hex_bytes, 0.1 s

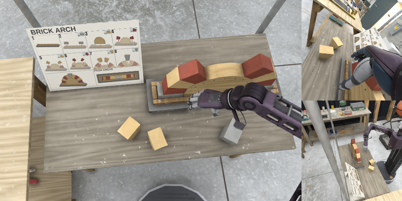R 175 862 255, -6 100 -3, -95 -5 29, 76, tips 13 -5 104, 18 83 105, 3 84 105, -10 84 102, -23 82 89. Base. Camera 1873, 0 95 32, 100 0 0

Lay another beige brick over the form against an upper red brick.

8938A48AD82B7ED6FC0E1800800800800800800800800800800800800800800800800800800
